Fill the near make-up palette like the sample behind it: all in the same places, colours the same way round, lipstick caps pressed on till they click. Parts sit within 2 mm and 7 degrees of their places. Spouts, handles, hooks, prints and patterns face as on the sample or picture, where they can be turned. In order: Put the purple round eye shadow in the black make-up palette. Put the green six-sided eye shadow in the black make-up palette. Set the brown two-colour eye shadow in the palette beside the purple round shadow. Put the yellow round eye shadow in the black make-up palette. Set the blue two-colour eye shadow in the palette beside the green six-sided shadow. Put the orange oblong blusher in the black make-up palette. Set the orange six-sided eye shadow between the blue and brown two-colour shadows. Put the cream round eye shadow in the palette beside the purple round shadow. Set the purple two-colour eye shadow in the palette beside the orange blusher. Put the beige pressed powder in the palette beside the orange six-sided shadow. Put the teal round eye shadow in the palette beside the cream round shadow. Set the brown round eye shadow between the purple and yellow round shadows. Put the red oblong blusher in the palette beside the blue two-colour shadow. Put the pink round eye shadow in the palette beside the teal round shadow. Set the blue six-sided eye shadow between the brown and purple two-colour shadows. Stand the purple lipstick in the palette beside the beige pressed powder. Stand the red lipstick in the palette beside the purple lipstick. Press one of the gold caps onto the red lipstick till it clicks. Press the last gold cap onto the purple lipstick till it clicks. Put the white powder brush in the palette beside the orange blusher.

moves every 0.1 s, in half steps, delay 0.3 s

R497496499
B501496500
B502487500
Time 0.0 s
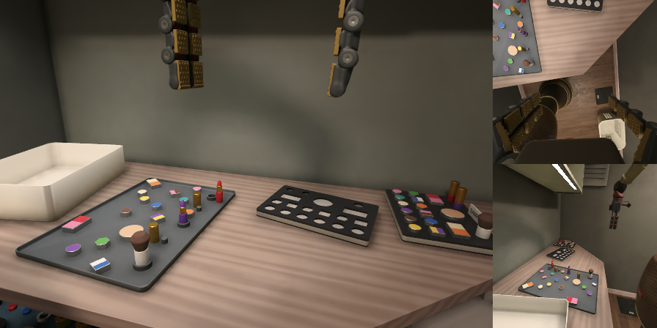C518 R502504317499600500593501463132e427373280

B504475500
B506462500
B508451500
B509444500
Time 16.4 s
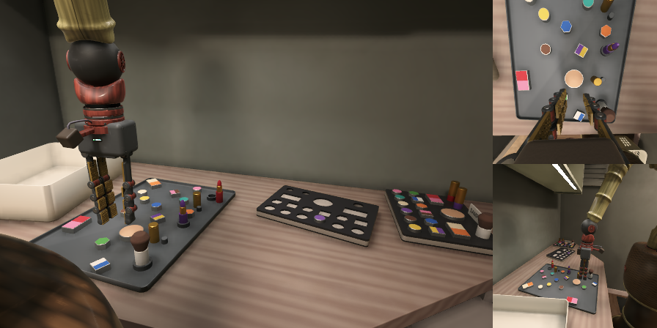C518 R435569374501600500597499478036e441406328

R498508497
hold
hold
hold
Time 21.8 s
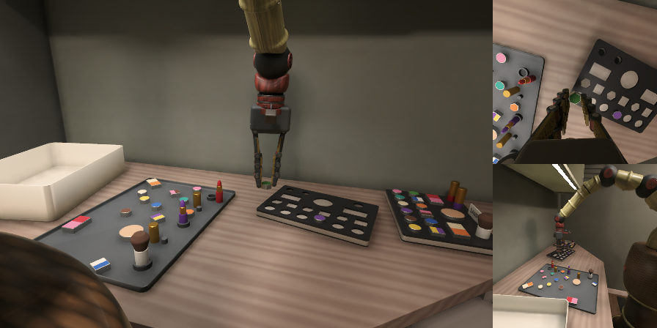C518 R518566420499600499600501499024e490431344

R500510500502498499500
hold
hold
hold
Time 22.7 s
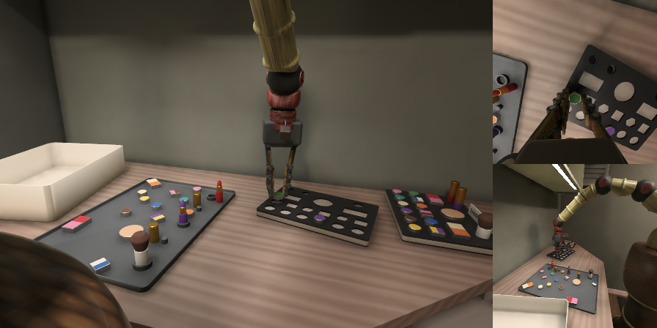C518 R522573423500600500600500501024e492437346

R499508496
R501506497
R501504497
hold
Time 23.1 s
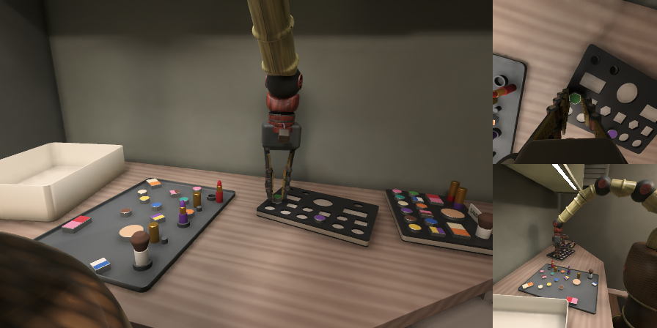C518 R522575423500600500600500501024e492438347

hold
R501498497500500500510
R501498497500500500504
hold
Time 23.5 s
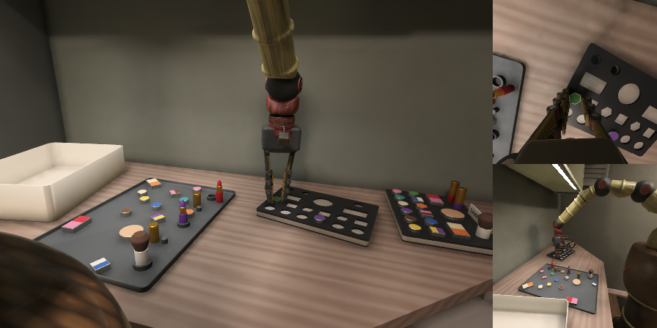C518 R522576423500600500600500501024e492439347

hold
hold
hold
hold
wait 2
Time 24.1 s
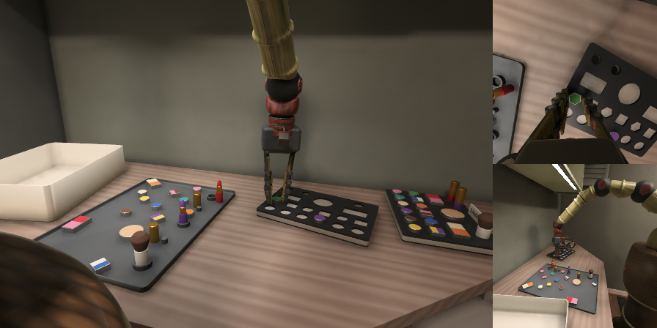C518 R522576423500600500600500501028e492439347

R501482497
R499466498500500500509
R488444501502496499500
R468434503500490500500
R435434511500484500500
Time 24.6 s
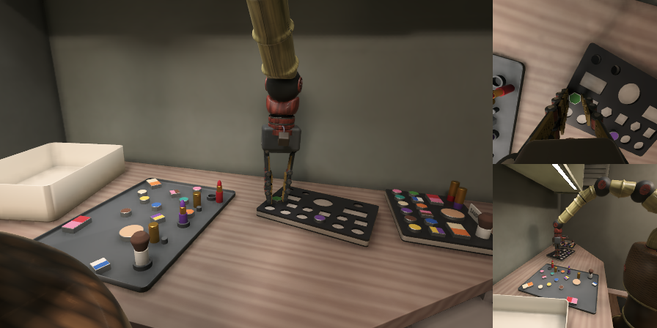C518 R522575423500600500600500501028e491437347

R402450516500482500500
R379468522500480500500
R369478525498478501500
R366488527498478501500
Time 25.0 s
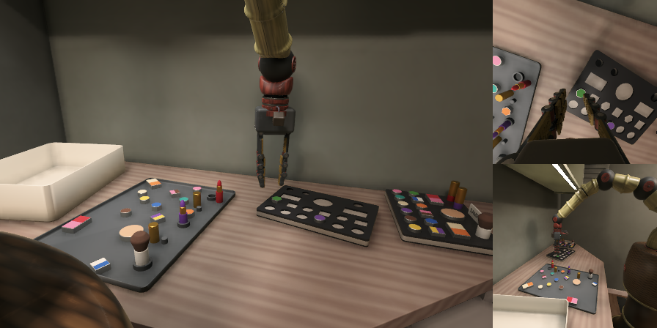C518 R512563425500600500600500509037e484427345

R366500524500478500500
R368512523501478502500
R372520522501478502500
R387530519501478502500
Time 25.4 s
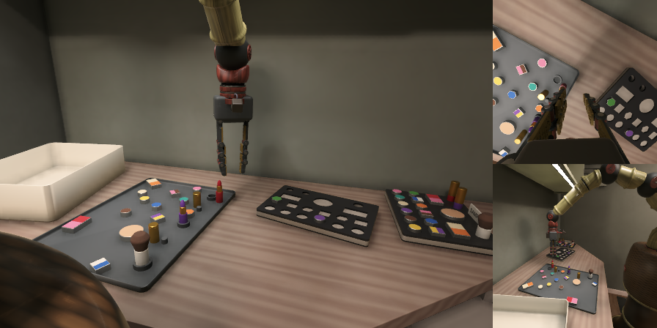C518 R485559430501600500597500524037e468425348

R405538517501480502500
R435544511499484503500
R458542507501486502500
R483532500501492502500
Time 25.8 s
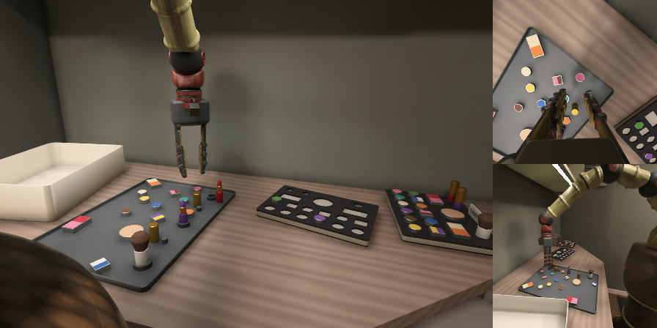C518 R459565434501600500592499539037e456431352

R494518499
R501506497
hold
hold
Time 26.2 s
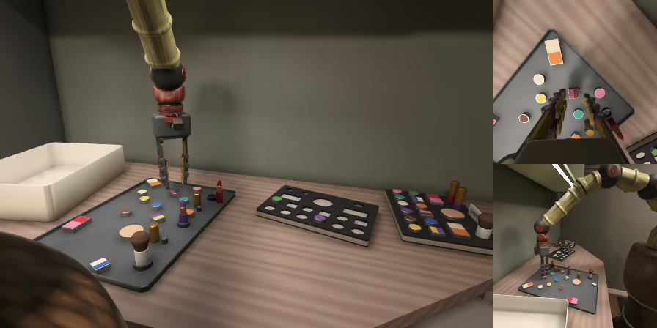C518 R451574436500600500589500546037e453437354

R499506496
R498516497
R498520497
R501514497500500500481
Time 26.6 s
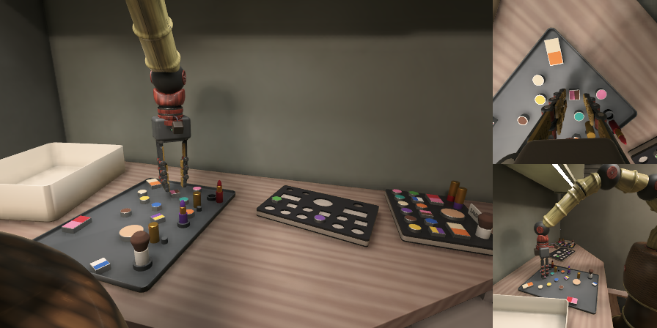C518 R451575436500600500589500546037e453438354

R502506496
R502500496
hold
R501496497
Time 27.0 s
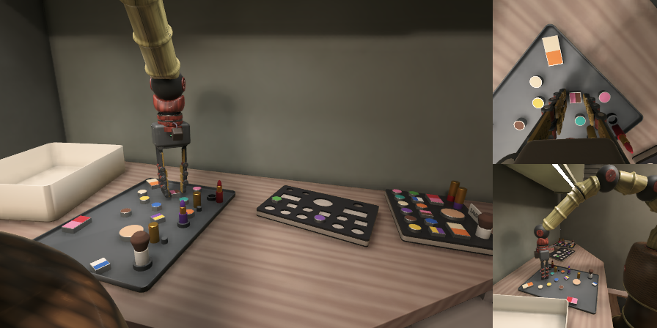C518 R451579436500600499589500546037e452440355

hold
hold
R501482497
R505464497500502500492
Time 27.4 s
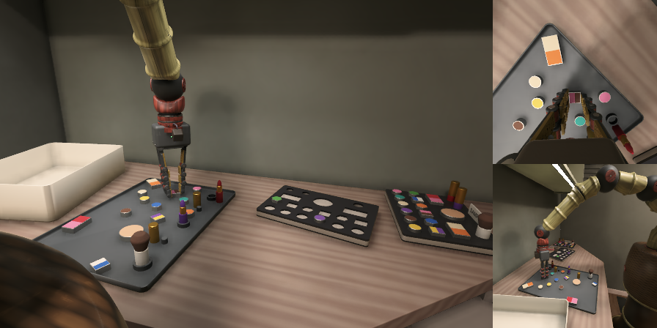C518 R451579436500600500589500546025e452441355

R515440494503508501500
R530426487500516500500
R556418479500522500500
R584424471498526501500
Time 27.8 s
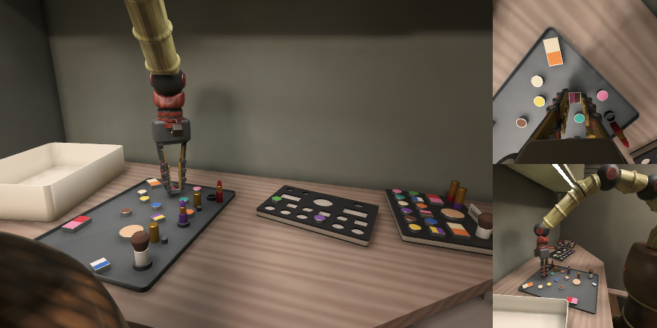C518 R452573436500600500590500544025e453436354

R613442463498530501500
R627458459498534501500
R635476456499536498500
R635486456499536498500
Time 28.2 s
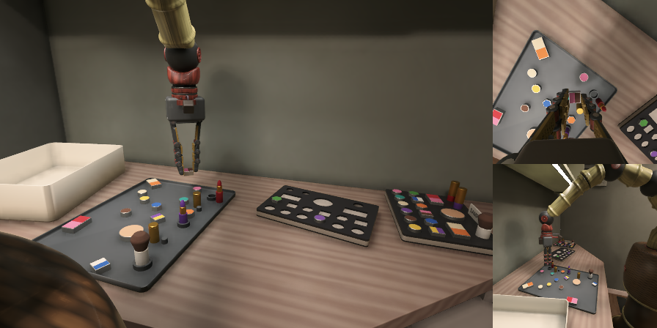C518 R468558431499600500596500527025e462424347

R634498454499536498500
R635504456501538497500
R635512456501538497500
R635518456500538500500
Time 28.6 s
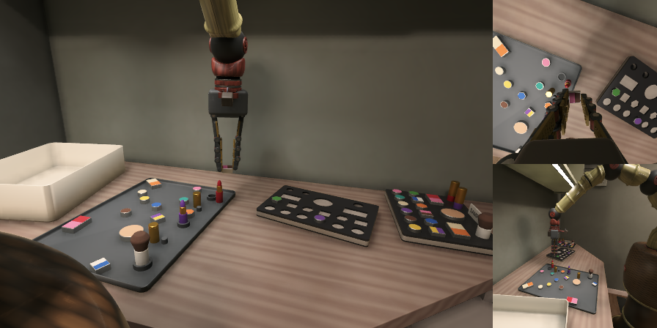C518 R496556423499600500600501501025e476420342

R635526456500536500500
R630530457499534498500
R615534460501530497500
R600536465501528497500
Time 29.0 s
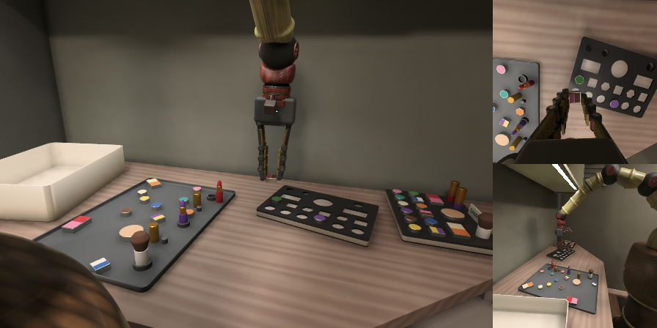C518 R524560415499600500597501474025e492424339

R577534474501526497500
R552532481501520497500
R528524491502512499500
R511516495
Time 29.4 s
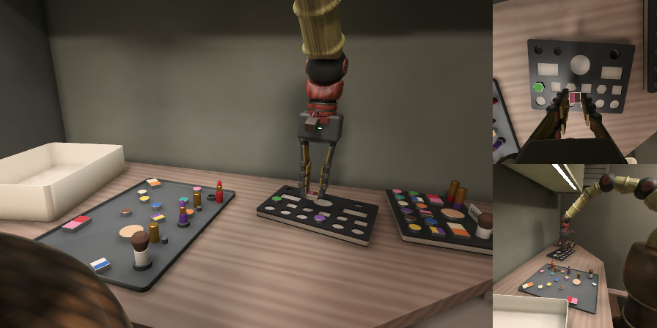C518 R545568408499600500589501455025e504432337

R501506497
hold
R499496498
hold
